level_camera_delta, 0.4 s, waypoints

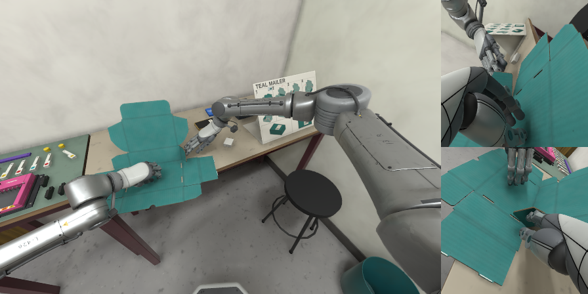R -48 520 523, 9 100 2, -98 9 -17, 39, tips 30 104 101, 28 154 105, 4 165 111, -19 156 105. L -271 537 388, 4 86 51, -79 34 -51, 11, tips 16 -37 134, 25 -64 135, 7 -64 135, -11 -64 131. Base. Camera 1421, 0 68 73, 100 0 0

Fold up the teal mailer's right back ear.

R460481448501496487501t500500500i501500499m501500499r500499500 L500506501500500499503t500502501i500500500m500500500 B500500500
